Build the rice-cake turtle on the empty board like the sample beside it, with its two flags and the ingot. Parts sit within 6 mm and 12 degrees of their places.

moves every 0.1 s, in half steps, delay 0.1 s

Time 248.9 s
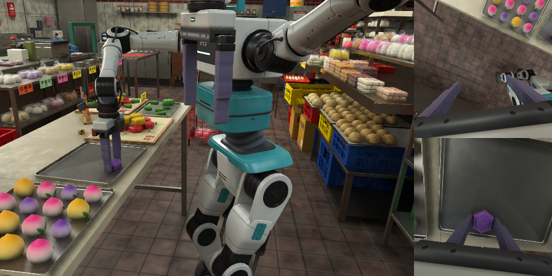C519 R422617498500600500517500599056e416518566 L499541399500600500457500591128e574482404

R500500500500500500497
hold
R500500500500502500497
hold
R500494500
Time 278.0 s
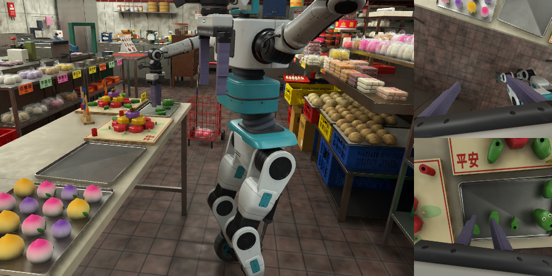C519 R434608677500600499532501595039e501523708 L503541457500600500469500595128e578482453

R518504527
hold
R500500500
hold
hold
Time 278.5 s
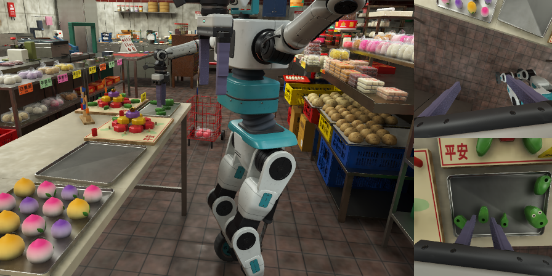C519 R437609681500600499530501596039e505524709 L503541457500600500469500595128e578482453

hold
R499506503502494499500
R499514503502490499500
R501524502500492500500
R500530500
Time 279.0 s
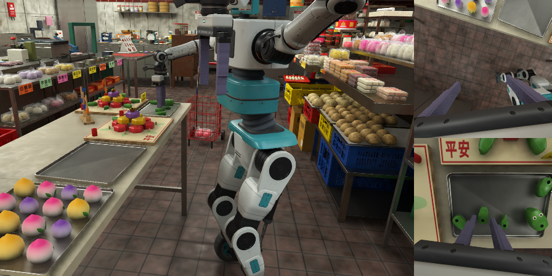C519 R437612682500600500525500597039e504524708 L503541457500600500469500595128e578482453

R500528500
R500524500
R500514500
hold
hold
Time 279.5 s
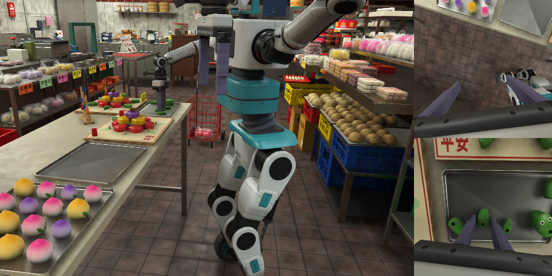C519 R437617682500600500525500597039e502523708 L503541457500600500469500595128e578482453

R500500500500500500497
hold
hold
R500500500500500500497
hold
hold
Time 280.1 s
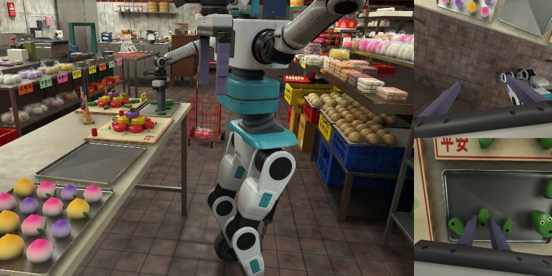C519 R437617682500600500525500597033e502523708 L503541457500600500469500595128e578482453

hold
hold
hold
R500500500500500500497
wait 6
R497470497500498500500
R493444488500496500500
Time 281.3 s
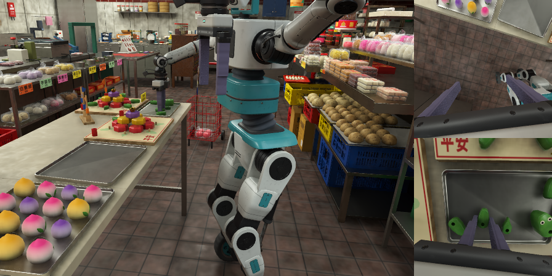C519 R436614681500600500524500597030e503523708 L503541457500600500469500595128e578482453

R476442454500492500500
R459452418500488500500
R443464396500482500500
R442474388499478498500
R440480384499476498500e389466443
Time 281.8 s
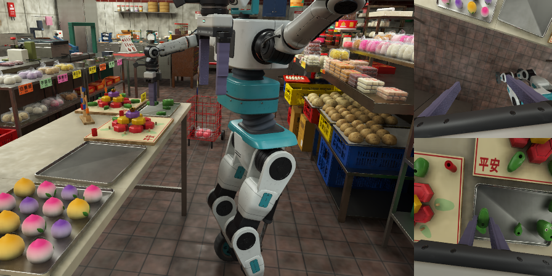C519 R425602660500600500511500599030e485518702 L503541457500600500469500595128e578482453

R440480384500476500500e393464432
R438478385501474502500e403468426
R438480385499474503500e410472416
R440480384498474501500e419480411
R438480385498474501500
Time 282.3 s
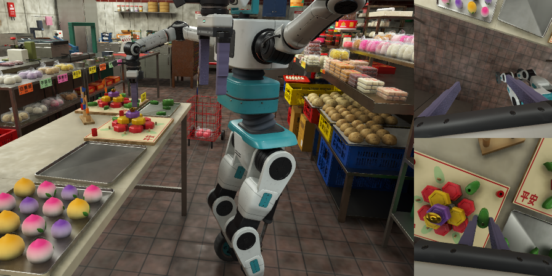C519 R409597628500600500487500599030e458510680 L503541457500600500469500595128e578482453

R438482385498474501500
R440488384501476502500
R442504390501478502500
R448524403498482501500
R462546431498486501500
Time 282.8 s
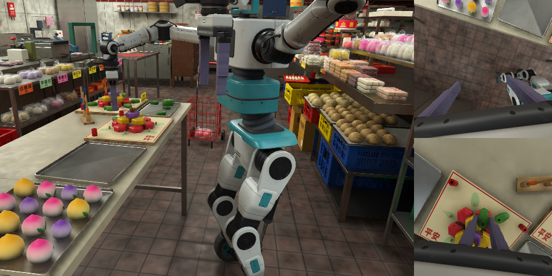C519 R393597598501600500466500594030e443512650 L503541457500600500469500595128e578482453

R476562460499488503500
R488558483
R497544497
R499524503
hold
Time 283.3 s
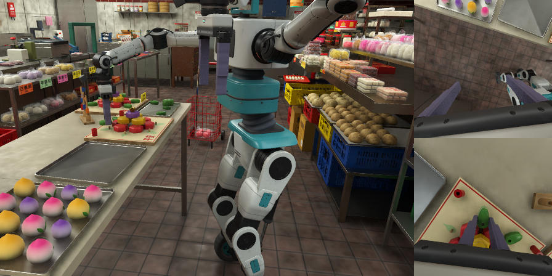C519 R390609592501600500461500592030e442520642 L503541457500600500469500595128e578482453

hold
hold
R499500498
R500504496
R501510497
R500514500
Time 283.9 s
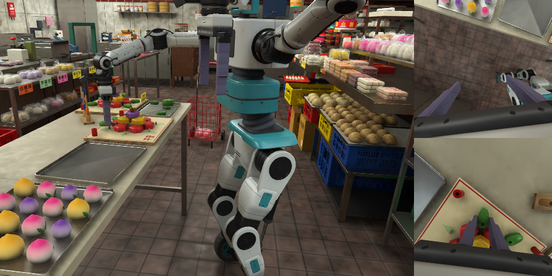C519 R390610592500600500461500592030e442520642 L503541457500600500469500595128e578482453

R500516500
R500518500
R500512500
hold
hold
